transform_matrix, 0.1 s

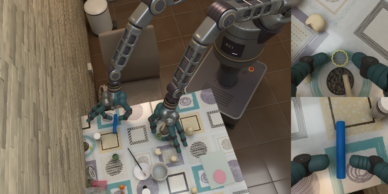R 964 -409 38, 44 17 -88, 53 -84 10, 38, tips 0 -34 208, 37 165 206, 0 32 210, -37 165 206. L 899 -115 43, 49 -1 -87, -11 -99 -5, 51, tips 0 42 232, 37 -165 206, 0 -38 235, -37 -165 206. Camera 1369 233 1669, -35 -31 -89, -55 83 -7
right matrix: 0.726 0.530 0.439 0.964 0.511 -0.842 0.172 -0.409 0.461 0.100 -0.882 0.038; gripper: 0.038; thumb: 0.000 -0.034 0.208; index: 0.037 0.165 0.206; middle: 0.000 0.032 0.210; ring: -0.037 0.165 0.206
left matrix: 0.864 -0.107 0.493 0.899 -0.117 -0.993 -0.011 -0.115 0.491 -0.048 -0.870 0.043; gripper: 0.051; thumb: 0.000 0.042 0.232; index: 0.037 -0.165 0.206; middle: 0.000 -0.038 0.235; ring: -0.037 -0.165 0.206

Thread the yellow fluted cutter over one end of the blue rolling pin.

right matrix: 0.720 0.534 0.444 0.963 0.511 -0.840 0.182 -0.418 0.470 0.096 -0.878 0.016; index: 0.037 0.164 0.206; ring: -0.037 0.164 0.206
left matrix: 0.861 -0.109 0.496 0.899 -0.118 -0.993 -0.014 -0.114 0.494 -0.047 -0.868 0.032; index: 0.037 -0.164 0.206; ring: -0.037 -0.164 0.206
